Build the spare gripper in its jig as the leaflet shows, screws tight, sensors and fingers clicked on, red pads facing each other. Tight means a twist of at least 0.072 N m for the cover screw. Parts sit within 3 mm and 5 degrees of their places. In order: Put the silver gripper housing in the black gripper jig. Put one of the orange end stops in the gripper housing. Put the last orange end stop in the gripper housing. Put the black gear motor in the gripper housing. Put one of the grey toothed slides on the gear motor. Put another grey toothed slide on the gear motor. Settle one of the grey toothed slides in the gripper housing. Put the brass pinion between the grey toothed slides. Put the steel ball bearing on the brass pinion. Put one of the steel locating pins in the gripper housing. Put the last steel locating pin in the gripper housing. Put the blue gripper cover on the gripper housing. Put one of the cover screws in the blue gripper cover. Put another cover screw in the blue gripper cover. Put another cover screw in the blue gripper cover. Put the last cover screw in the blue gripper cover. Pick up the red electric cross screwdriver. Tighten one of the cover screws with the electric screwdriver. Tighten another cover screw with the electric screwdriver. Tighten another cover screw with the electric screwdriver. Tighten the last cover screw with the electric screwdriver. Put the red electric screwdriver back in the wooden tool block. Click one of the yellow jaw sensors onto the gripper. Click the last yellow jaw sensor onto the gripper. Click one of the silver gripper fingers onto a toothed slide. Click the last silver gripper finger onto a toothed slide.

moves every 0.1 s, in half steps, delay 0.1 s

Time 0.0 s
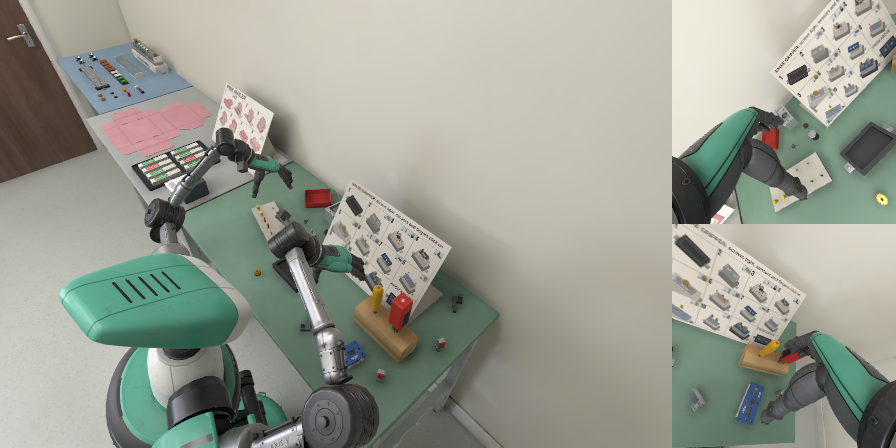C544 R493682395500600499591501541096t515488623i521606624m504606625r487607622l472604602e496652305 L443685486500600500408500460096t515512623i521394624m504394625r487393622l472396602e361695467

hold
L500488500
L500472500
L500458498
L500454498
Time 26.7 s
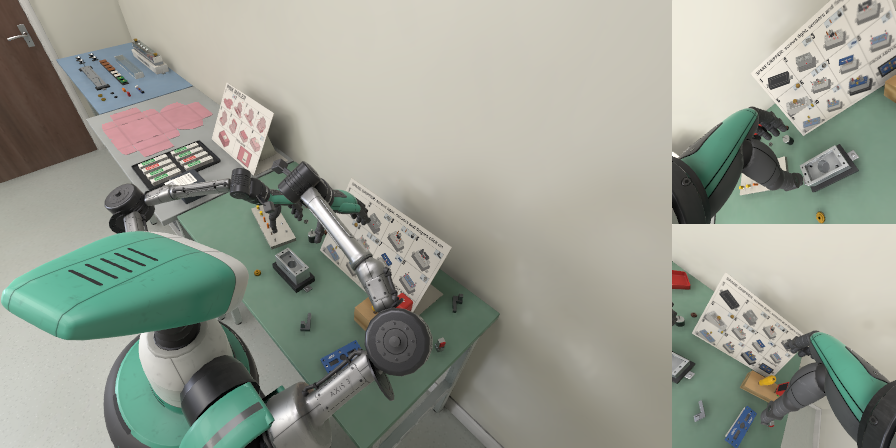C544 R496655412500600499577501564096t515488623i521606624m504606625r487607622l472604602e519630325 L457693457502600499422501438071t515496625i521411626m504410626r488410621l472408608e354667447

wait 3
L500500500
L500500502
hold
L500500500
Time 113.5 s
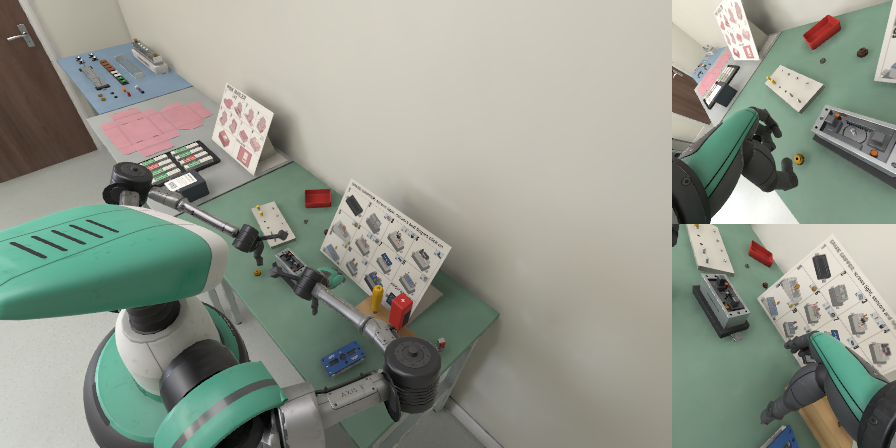C544 R484725412500600500537500593096t515488623i521606624m504606625r487607622l472604602e526655323 L431733457500600499514499401021t516478606i517428607m506456574r490460566l479461559e359650449

L476548502502524500500t501496500i500503500
L478544502500522500500t500499499i500502499m500501500r500499500
L482538504500518498500t501495499i501506498m500501497r500500497l500500498
L486536502500512498500t501500500i500501500m500501500r500500499l500500499
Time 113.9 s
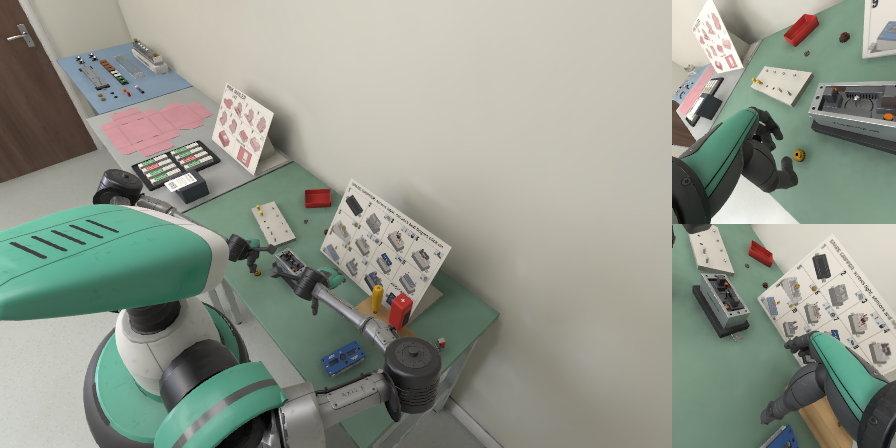C544 R484725412500600500537500593096t515488623i521606624m504606625r487607622l472604602e526655323 L425744458500600500495500400015t517475606i517433607m506457574r490460566l479461560e351653445

L492530500500508500500t500497499i500504499m500500499r500500499
L498526500t500501501i500497501m500500502r500500501
L500520500r500500501
L500516500t500501501
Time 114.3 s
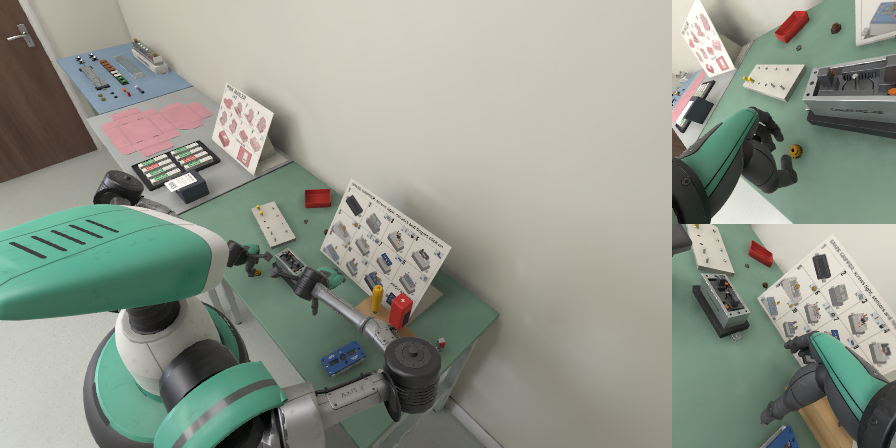C544 R484725412500600500537500593096t515488623i521606624m504606625r487607622l472604602e526655323 L424750458500600500491500400014t517474606i518433607m506457574r490460565l478461559e353654445

L500508500
hold
hold
L500502500
L502508502
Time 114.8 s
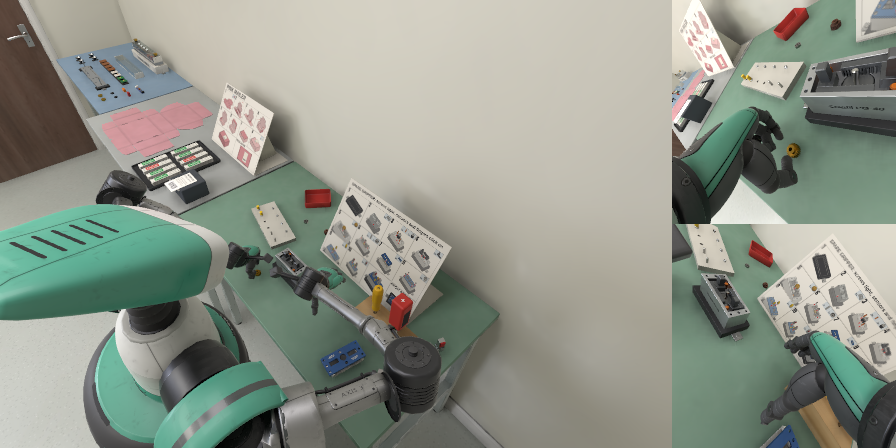C544 R484725412500600500537500593096t515488623i521606624m504606625r487607622l472604602e526655323 L424752458500600500492500400014t517474606i518432607m506457575r490460566l478461559e353654446

L502514502
L500516500
L500514500
L500512500
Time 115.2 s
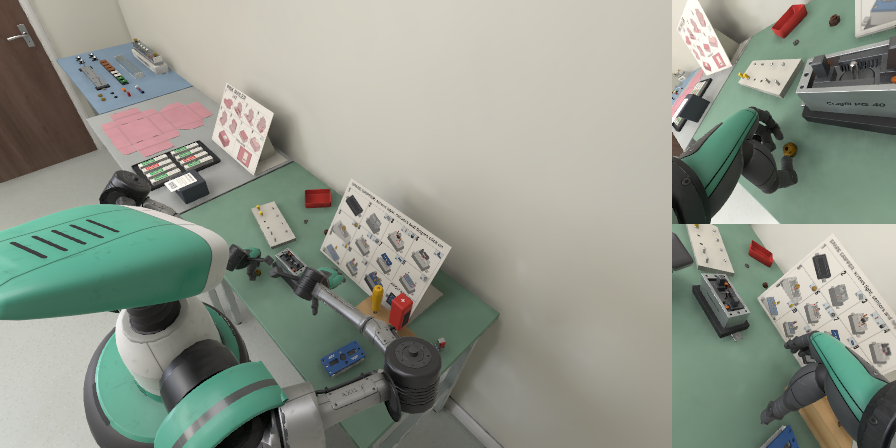C544 R484725412500600500537500593096t515488623i521606624m504606625r487607622l472604602e526655323 L425755458500600500491500400014t517474606i518432607m506457575r490460566l478461559e356655447

hold
Lt501497500i500502500
Lt500495500i500505500
hold
